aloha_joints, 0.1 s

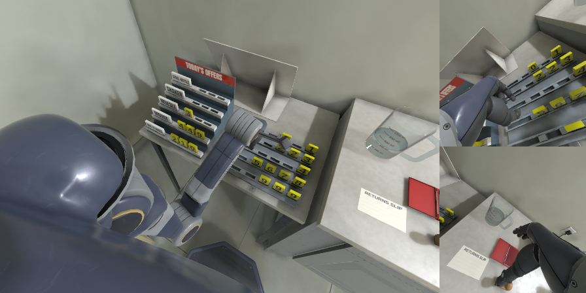R joints 60 69 -48 98 56 -97 17, 516 -339 1119, 0 0 -100, 100 0 0, 96, tips 15 -12 123, 21 106 124, 4 106 125, -13 107 122, -28 104 102. L joints -19 15 6 112 -13 -88 14, 483 137 937, 4 0 -100, -99 -10 -4, 10, tips 15 -29 124, 15 -65 126, 7 -44 74, -10 -41 66, -21 -40 59. Torso joints 621. Base. Head 32 56. Camera 94 37 1471, 48 30 -83, 53 -85 0
[-0.327, 0.256, 0.097, 1.948, -0.226, -1.539, 0.251, 0.10, 0.015, -0.029, 0.124, 0.015, -0.065, 0.126, 0.007, -0.044, 0.074, -0.010, -0.041, 0.066, -0.021, -0.040, 0.059, 1.040, 1.205, -0.840, 1.719, 0.975, -1.693, 0.295, 1.00, 0.015, -0.012, 0.123, 0.021, 0.106, 0.124, 0.004, 0.106, 0.125, -0.013, 0.107, 0.122, -0.028, 0.104, 0.102, 0.621, 0.000, 0.000, 0.000, 0.561, 0.970]

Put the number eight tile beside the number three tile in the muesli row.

[-0.439, 0.284, 0.021, 1.884, -0.319, -1.544, 0.417, 0.10, 0.015, -0.029, 0.124, 0.015, -0.064, 0.126, 0.007, -0.044, 0.074, -0.010, -0.041, 0.065, -0.021, -0.040, 0.059, 1.040, 1.204, -0.839, 1.719, 0.975, -1.693, 0.295, 1.00, 0.015, -0.012, 0.123, 0.021, 0.106, 0.124, 0.004, 0.106, 0.125, -0.013, 0.107, 0.122, -0.028, 0.104, 0.102, 0.621, 0.000, 0.000, -0.001, 0.559, 0.970]
